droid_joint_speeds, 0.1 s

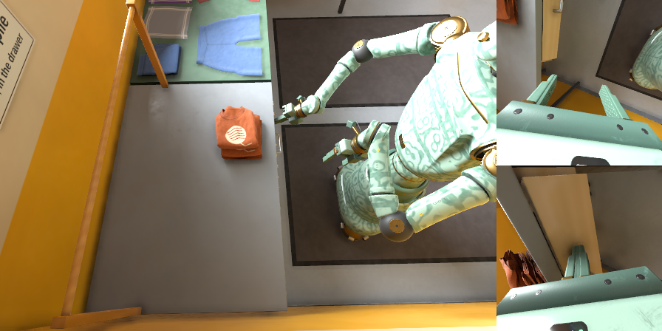R joints 53 33 -82 74 9 -48 9, 625 -217 736, 79 0 -62, -62 1 -79, 0. L joints 67 28 -78 124 89 -128 42, 424 80 911, 38 1 -92, -92 -1 -38, 80. Torso joints 313. Base. Camera 755 541 1896, 0 -41 -91, -100 1 -1

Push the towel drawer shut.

[0.03, -0.04, 0.00, -0.08, 0.01, 0.05, -0.03, 1.00, 0.00, 0.00, 0.00, 0.00, 0.00, 0.01, -0.01, 0.27, 0.000, 0.000, 0.000, 0.00]
